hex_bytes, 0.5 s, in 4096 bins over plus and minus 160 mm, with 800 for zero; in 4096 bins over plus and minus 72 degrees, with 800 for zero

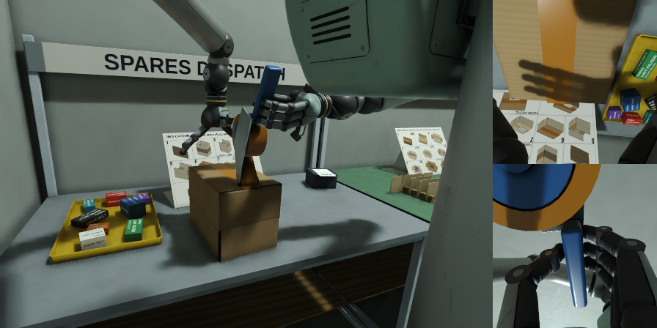R 40 29 616, -90 4 -44, 41 43 -80, 16, tips 0 -18 144, 23 15 146, 0 15 147, -23 16 147. L -88 182 807, 0 100 0, -89 0 -46, 126, tips 0 102 125, 23 -103 129, 0 -102 129, -23 -102 129. Base. Camera 1247, 1 25 97, 100 -3 0

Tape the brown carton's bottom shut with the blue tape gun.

7D28868048078007C5FE38007F08118008008008008008008007F67F37FD6F7A597FE7F880E000800800800800800800800800800800800800800800800
